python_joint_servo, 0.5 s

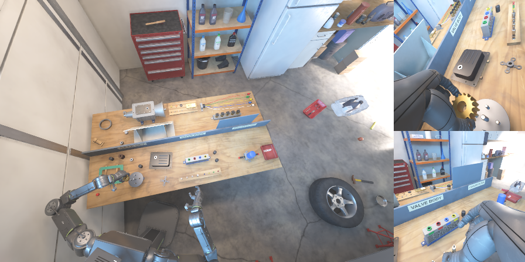R joints -5 69 19 135 58 -69 84, 462 -301 351, 33 53 -78, 85 -53 0, 30, tips 13 10 104, 12 69 105, 5 36 62, -8 34 55, -18 33 50. L joints 47 71 -48 128 71 -71 36, 427 221 252, -20 -9 -98, -93 34 16, 23, tips 13 -14 104, 13 -62 105, 5 -38 53, -9 -36 47, -18 -35 43. Torso joints 850. Base. Camera 469 -277 1447, 37 5 -93, 23 -97 4
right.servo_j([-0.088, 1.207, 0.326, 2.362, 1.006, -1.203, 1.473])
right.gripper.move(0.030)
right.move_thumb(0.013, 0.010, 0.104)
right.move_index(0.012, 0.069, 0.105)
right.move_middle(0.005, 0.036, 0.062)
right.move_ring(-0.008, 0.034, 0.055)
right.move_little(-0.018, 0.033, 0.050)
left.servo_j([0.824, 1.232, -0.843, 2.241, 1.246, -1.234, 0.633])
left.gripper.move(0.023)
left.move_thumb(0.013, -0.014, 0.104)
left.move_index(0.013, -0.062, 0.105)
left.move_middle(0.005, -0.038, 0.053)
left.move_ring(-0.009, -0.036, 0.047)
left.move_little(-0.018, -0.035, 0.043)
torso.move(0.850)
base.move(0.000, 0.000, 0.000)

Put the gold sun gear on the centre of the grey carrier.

right.servo_j([-0.089, 1.206, 0.327, 2.363, 1.006, -1.203, 1.473])
right.move_thumb(0.012, 0.010, 0.104)
right.move_index(0.012, 0.068, 0.105)
right.move_middle(0.005, 0.036, 0.063)
left.servo_j([0.743, 1.211, -0.891, 2.205, 1.145, -1.149, 0.626])
left.gripper.move(0.009)
left.move_thumb(0.014, -0.030, 0.101)
left.move_index(0.014, -0.047, 0.102)
